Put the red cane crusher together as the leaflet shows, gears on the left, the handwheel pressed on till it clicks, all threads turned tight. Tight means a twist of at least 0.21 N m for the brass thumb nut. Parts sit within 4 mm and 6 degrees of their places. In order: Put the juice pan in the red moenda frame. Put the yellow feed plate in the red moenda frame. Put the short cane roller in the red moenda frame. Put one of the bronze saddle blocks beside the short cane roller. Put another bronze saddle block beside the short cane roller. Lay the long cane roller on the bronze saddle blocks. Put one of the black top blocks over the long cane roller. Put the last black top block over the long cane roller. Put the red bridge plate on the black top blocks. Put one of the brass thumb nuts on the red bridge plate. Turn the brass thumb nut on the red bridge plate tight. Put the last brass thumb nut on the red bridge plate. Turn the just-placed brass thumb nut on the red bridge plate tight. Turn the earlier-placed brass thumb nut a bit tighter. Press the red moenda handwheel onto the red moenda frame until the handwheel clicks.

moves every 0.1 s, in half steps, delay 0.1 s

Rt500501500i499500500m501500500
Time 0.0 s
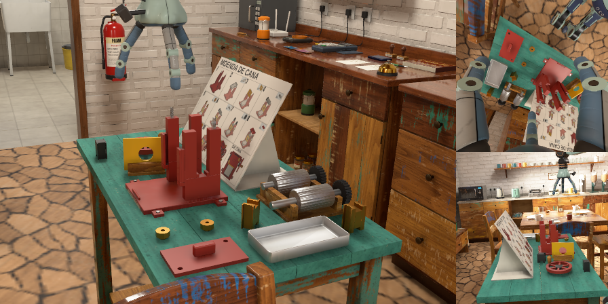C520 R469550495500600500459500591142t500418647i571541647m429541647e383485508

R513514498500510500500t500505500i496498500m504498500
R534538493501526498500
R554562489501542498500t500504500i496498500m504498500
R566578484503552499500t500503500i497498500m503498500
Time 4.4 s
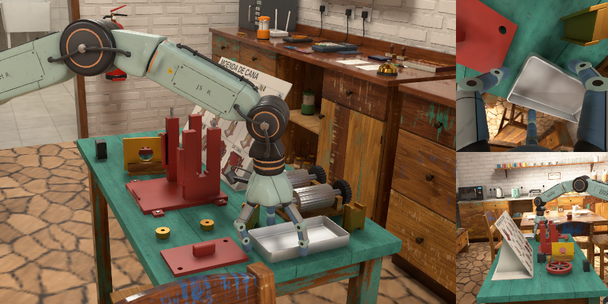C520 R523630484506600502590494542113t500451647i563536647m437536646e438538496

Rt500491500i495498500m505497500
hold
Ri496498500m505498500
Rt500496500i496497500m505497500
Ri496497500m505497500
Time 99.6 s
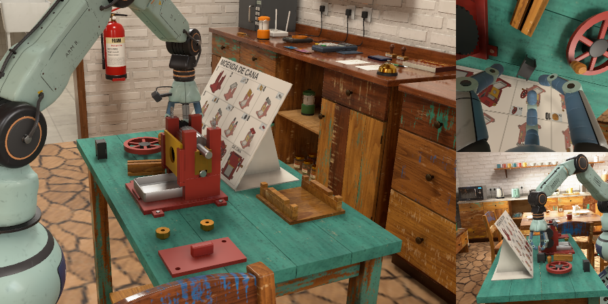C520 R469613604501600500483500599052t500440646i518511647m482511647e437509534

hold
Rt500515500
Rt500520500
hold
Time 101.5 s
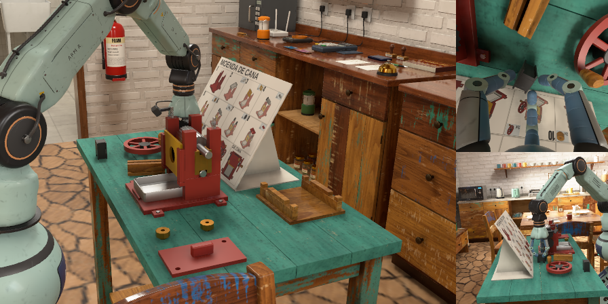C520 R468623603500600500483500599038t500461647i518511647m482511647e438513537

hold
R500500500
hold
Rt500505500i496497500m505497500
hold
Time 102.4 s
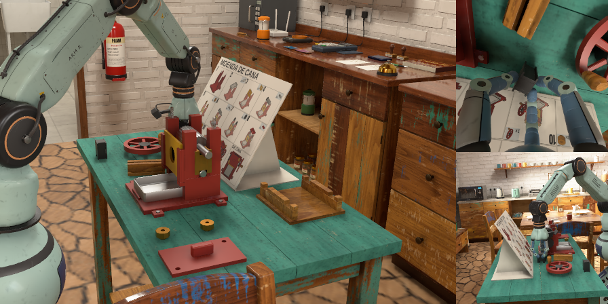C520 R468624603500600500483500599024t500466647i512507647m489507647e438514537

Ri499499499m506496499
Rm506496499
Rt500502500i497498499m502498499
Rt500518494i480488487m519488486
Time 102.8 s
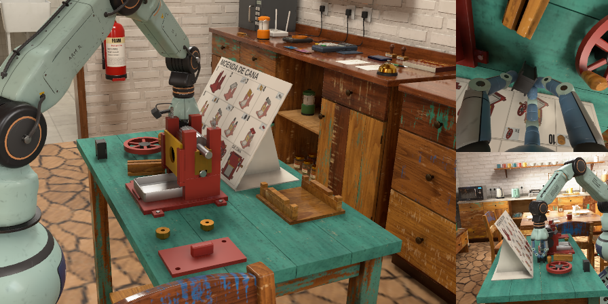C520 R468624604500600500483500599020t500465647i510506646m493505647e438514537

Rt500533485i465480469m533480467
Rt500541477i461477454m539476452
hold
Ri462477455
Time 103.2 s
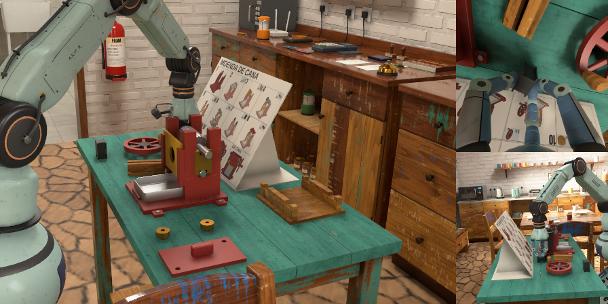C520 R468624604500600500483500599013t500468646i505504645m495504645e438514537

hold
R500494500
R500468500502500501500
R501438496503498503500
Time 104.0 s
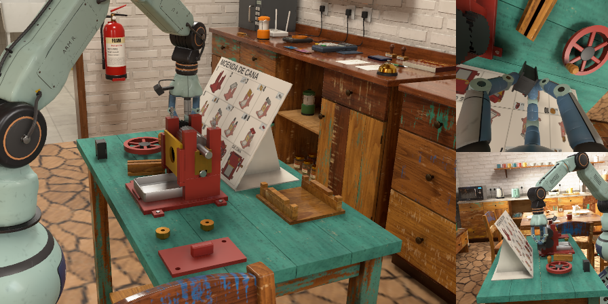C520 R469601598491599507475491596013t500468646i505505645m495504646e436502524

R510402444512484515500
R510408438512484515500
R511422436512484515500
R512436432511486512500
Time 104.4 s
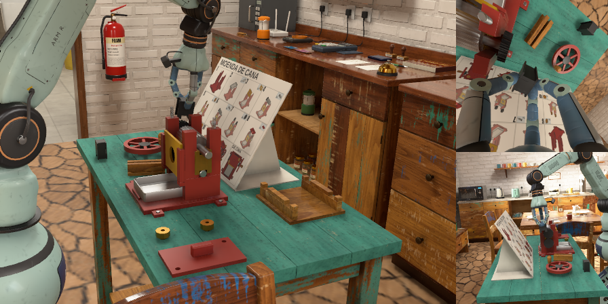C520 R471581585479597515465478591013t500468645i505505645m495504646e434493510

R512454434506492506500
R510466438
R508480446
R506494456
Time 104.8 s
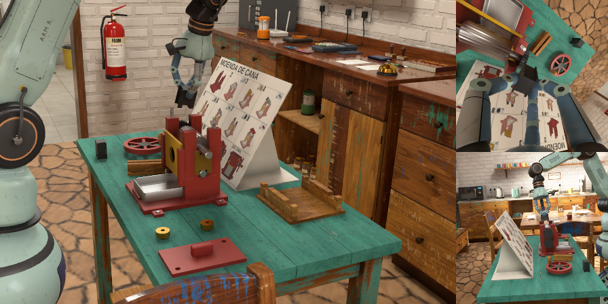C520 R473573572476596518463474589013t500468645i505505645m495504646e430488501

R506508470
R503516484
R500512494
R501504498
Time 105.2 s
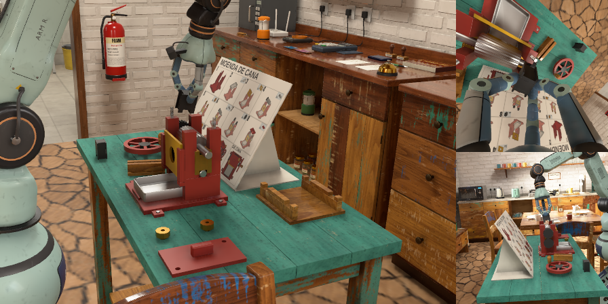C520 R473576568476596517463475589013t500468645i505505645m495504646e430487499

hold
hold
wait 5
R498506499501500503500
R496514499501498504500
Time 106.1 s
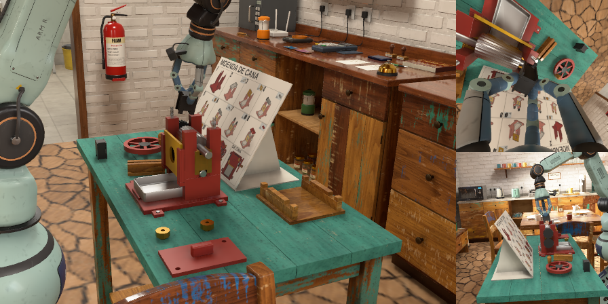C520 R473576568476596517463475589013t500468645i505505645m495504646e430488499

R499512497
R501508498
R502502501
R504500501501500498500
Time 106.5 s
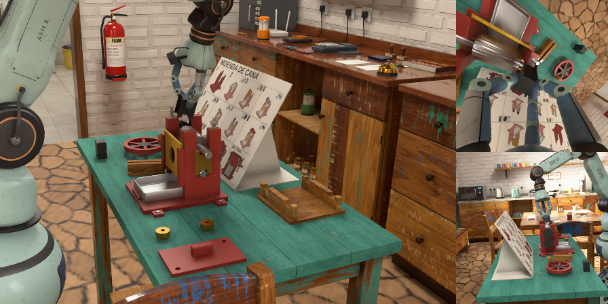C520 R473579567474595517462474589013t500468645i505505645m495504646e431488500

R499500497506500487500
R491502495511500479500
R488500498508500482500
R491498508501500492500
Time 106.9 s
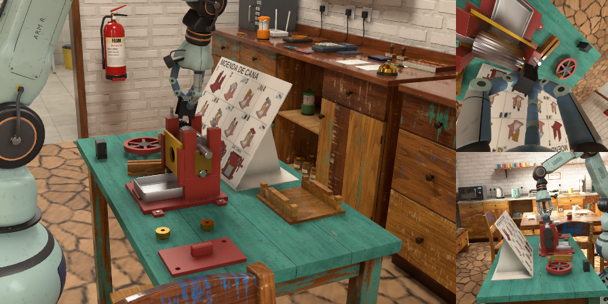C520 R473579567482596521460473588013t500469645i504505645m495504646e427486496

R494502513486500491500
R490506516475500485500
R489510513476500483500
R492514510481500487500
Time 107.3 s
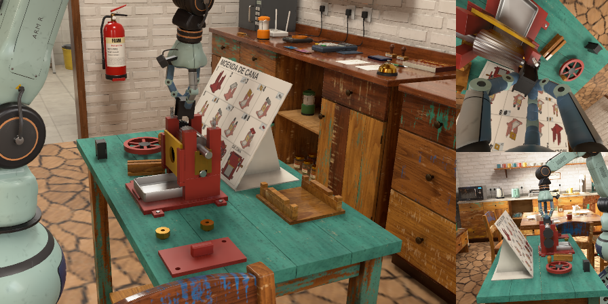C520 R471580569491599513458484589013t500468645i504504645m495504646e426486498

R495520509486500491500
R496524507489500494500
R497528503
R499528502
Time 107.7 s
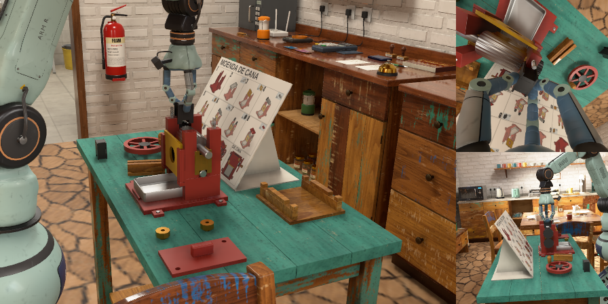C520 R470585570499600500457499590013t500468645i504504645m495504646e427488503

R499526502
R499522502
R499516502
R499510502
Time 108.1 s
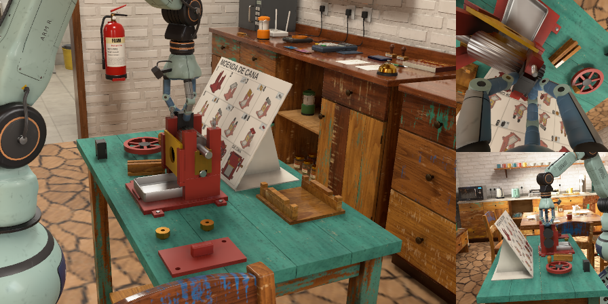C520 R470590570499600500457499590013t500468645i504504645m495504645e428489505

R499506502500500500500
hold
hold
Rt500500499i489492490m513491488
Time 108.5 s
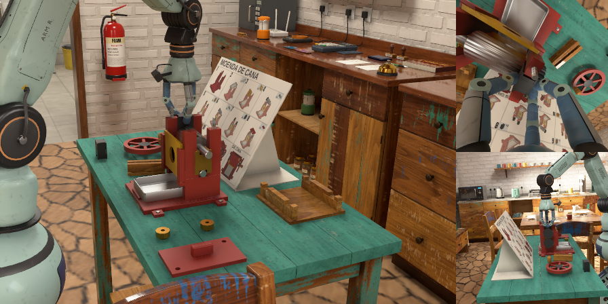C520 R470591570499600500457499590013t500468645i504504645m495504645e428489505

Rt500486500i514506502m487506501
Rt500483499
Rt500485499
Rt500500501
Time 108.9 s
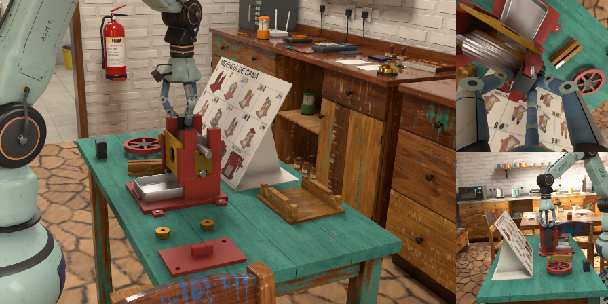C520 R470591570499600500457499590037t500454645i515508646m486508646e428489505

Rt500508501
Rt500509501m499501500
hold
hold
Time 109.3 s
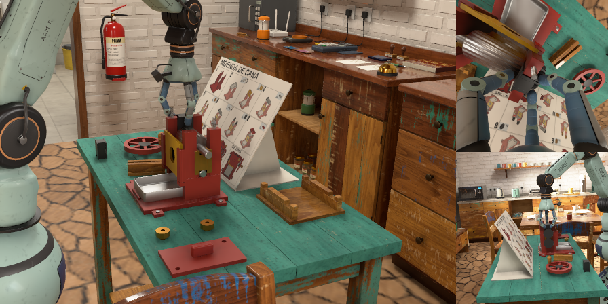C520 R470591570499600500457499590038t500460646i518510647m482510646e428489505

hold
R500472500
R496444501500504500500
R477432513500522500500
R456436531500542500500
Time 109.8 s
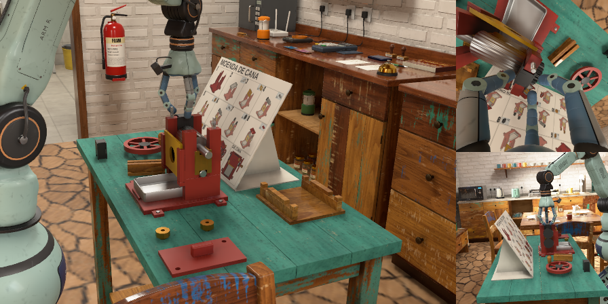C520 R469583571499600501461499592038t500460646i518510647m482511646e426487502

R433454549499550502500
R417476559499554502500
R411492563499554502500
R411500563501554503500
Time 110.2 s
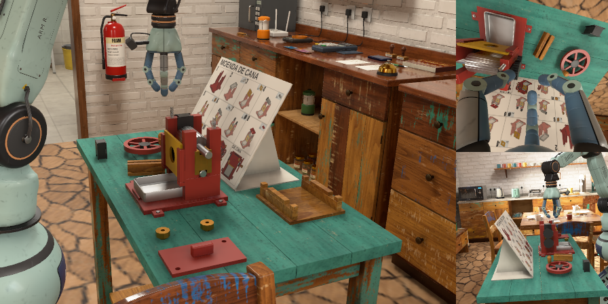C520 R454574582499600500498500600038t500460646i518510647m482511646e422487505

R411512565501556503500
R414528560501554503500
R422546556502554501500
R428562552502554501500
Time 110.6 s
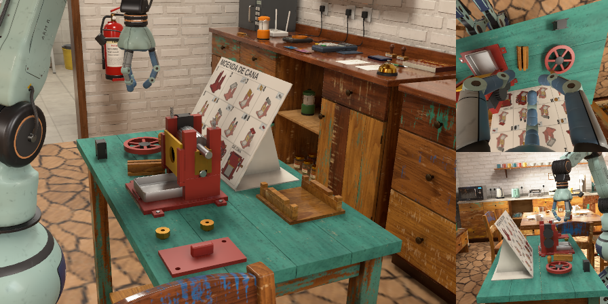C520 R434578595499600501539499592038t500460646i518510647m482511646e419490515

R433576549501554503500
R437582544501554503500
R445580538501552503500
R450580536502550501500
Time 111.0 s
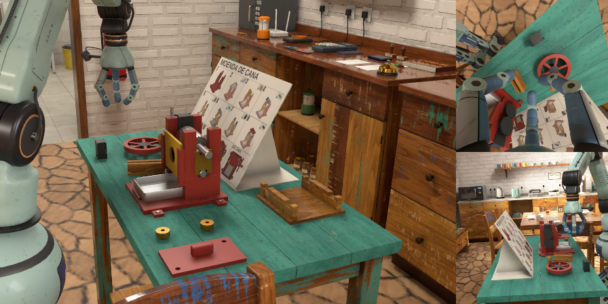C520 R420594605499600501572500569038t500460646i518510647m482511646e416496527

R461572529502542501500
R470560521502534501500
R480550514502528501500
R489540509502520501500
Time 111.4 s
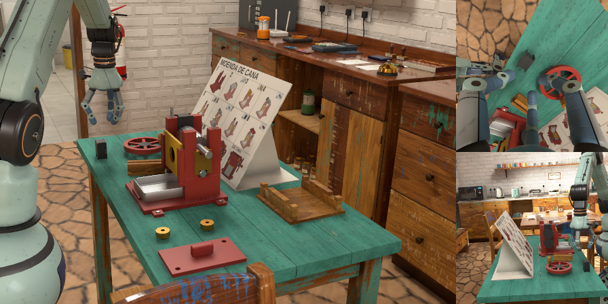C520 R412608611500600501588500547038t500460646i518510647m482511646e414501535

R495522503500510500500
hold
hold
hold
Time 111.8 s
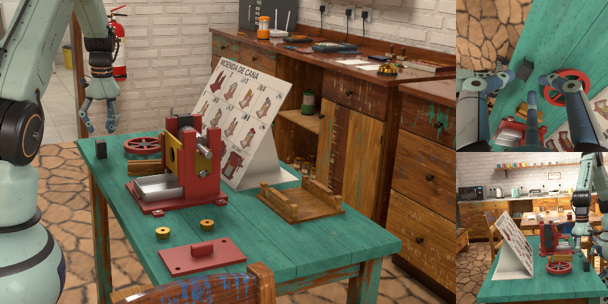C520 R411613612500600502593500538038t500460646i518510647m482511646e414504538

hold
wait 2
R500514500
R499526497
R499532497
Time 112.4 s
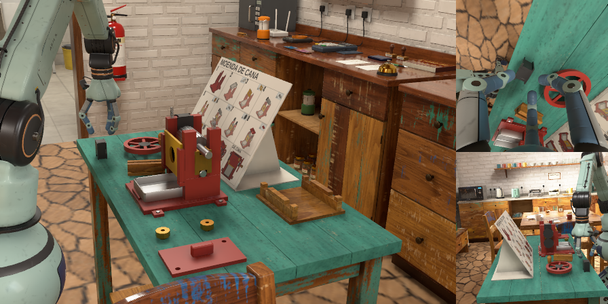C520 R410616612500600501592500538038t500460646i518510647m482511646e414504539

R499530497
R501526496499502502500
R501524498
R501520498500500500500
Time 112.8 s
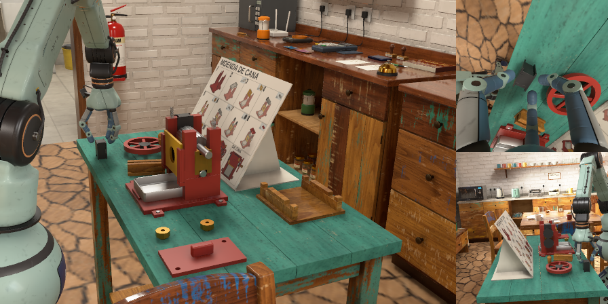C520 R410622611499600501593501537038t500460646i518510647m482511646e414507541

R499514497
R498508499
R500502500
hold
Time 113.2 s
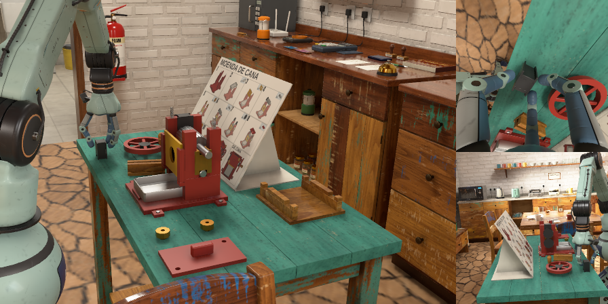C520 R410624611499600501593500538038t500460646i518510647m482511646e414508542

hold
Rt500504500i496498500m504497500
hold
Rt500504500i496498500m504497500
Rt500504500i496497500m504498500
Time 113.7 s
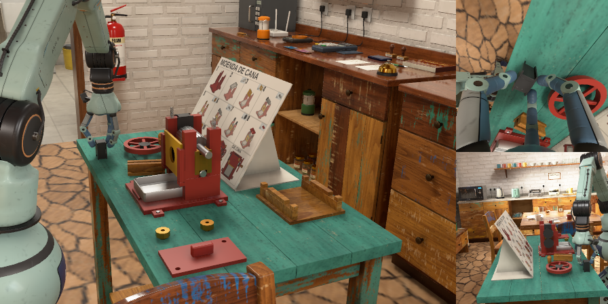C520 R410624611499600501593500538030t500464646i515509647m486508647e414507542

Rt500504500i496497500m504498500
Rt500499500i495497500m504498500
Ri495498500m504497500
Ri499500500m505497500
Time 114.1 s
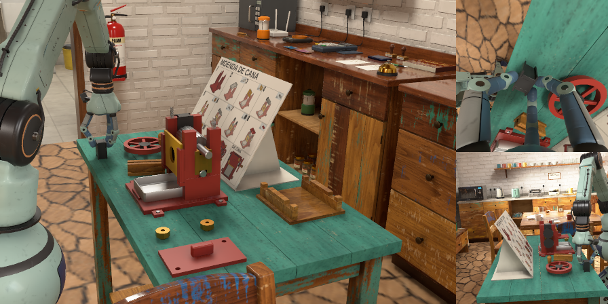C520 R410624611499600501593500538023t500464646i510506647m490506647e414507542

hold
Rm505497499
Rt500508498i489493494m510494493
Rt500524492i472483478m526484477
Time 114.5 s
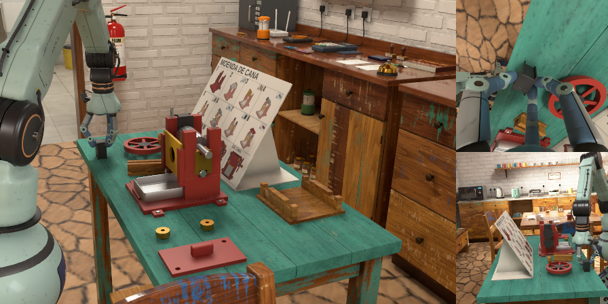C520 R410624611499600501593500538018t500464646i508505646m495504646e414507542

Rt500537482i462478459m536478459
Rt500539479i461478455m537478454
R500494500t500539479m538478455
R500468500500502500500
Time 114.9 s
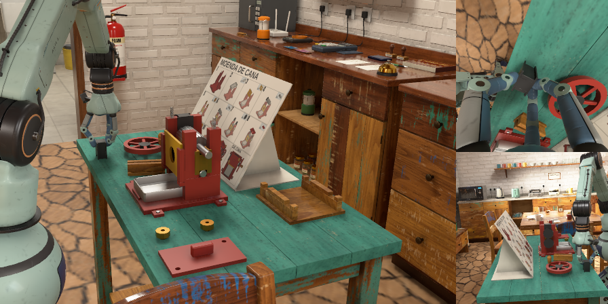C520 R410624611499600501593500538013t500468645i506504645m496504645e414507542

R503440497498508499500
R517418482497526495500
R531408470496542492500
R542404457497550491500
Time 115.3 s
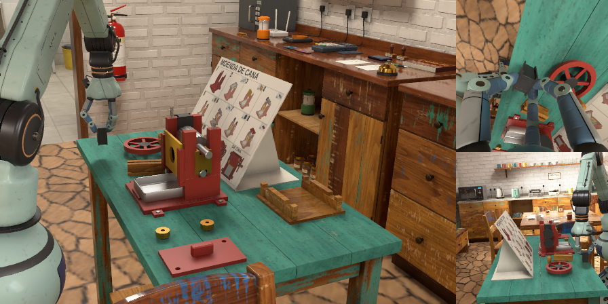C520 R414607608503600500598498520013t500468645i506504645m496504645e414500533

R548410451497552491500
R553414448497554491500
R554414446496554488500
R556414445498554487500
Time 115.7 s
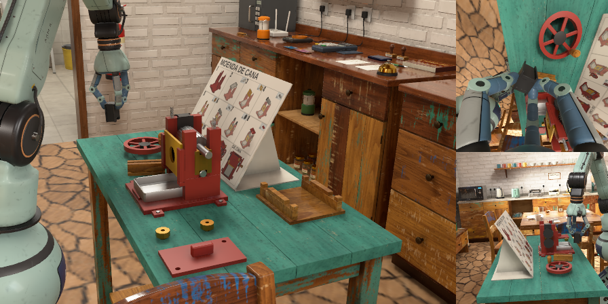C520 R425588596509599496598490480013t500468645i506504645m496504645e416491519

R557416443498554487500
R558420439499554485500
R563428437501554485500
R570448431503552486500
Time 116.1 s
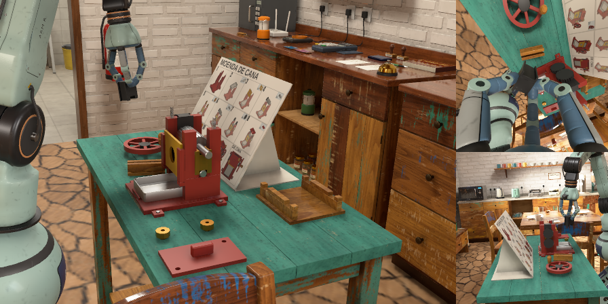C520 R437572585516598492583482448013t500468645i506504645m496504645e417487509

R579468423503552484500
R582488420504552482500
R580500419503550484500
R579504421503542486500
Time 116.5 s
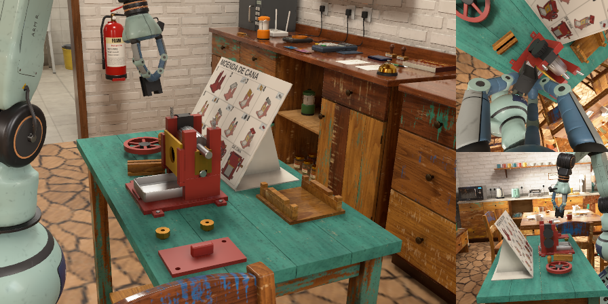C520 R456567566523596487550476417013t500468645i506504645m496504645e417483494

R579506421502530488500
R574508426500514494500
R567510432
R560512442
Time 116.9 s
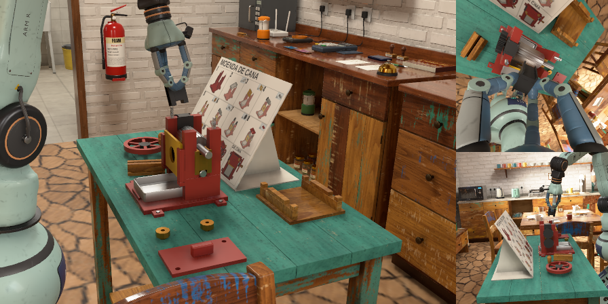C520 R470568551526595484537475411013t500468645i506504645m496504645e416482488

R553514450
R541518461
R531522470
R520524479
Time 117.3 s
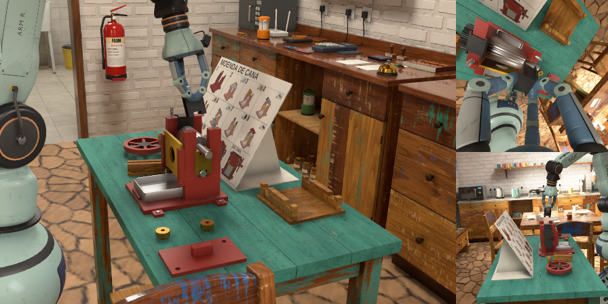C520 R481573541526595484537475411013t500468645i506504645m496504645e416481486

R510522489
R504514495
hold
hold
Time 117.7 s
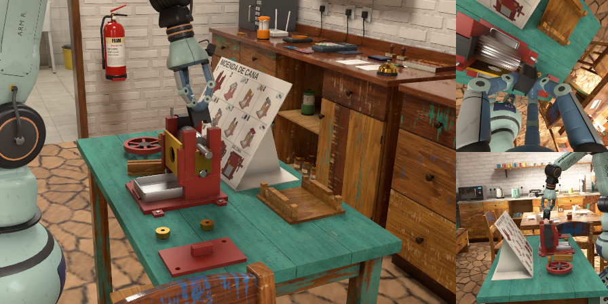C520 R483576539526595484537475411013t500468645i506504645m496504645e417481487

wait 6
R502504501500502500500
R503510503499502497500
R501510503
R498506499
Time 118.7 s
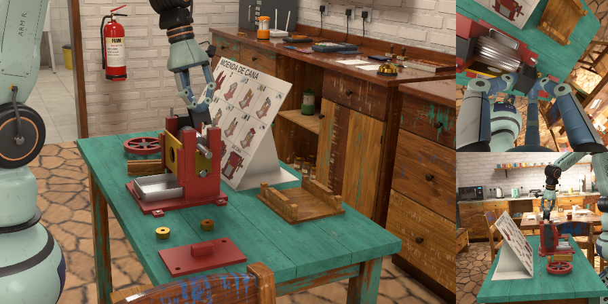C520 R483578539527595483536474411013t500468645i506504645m496504645e417482488

R495502496
R495500496499500502500
R504500501494500513500
R511500506490500522500
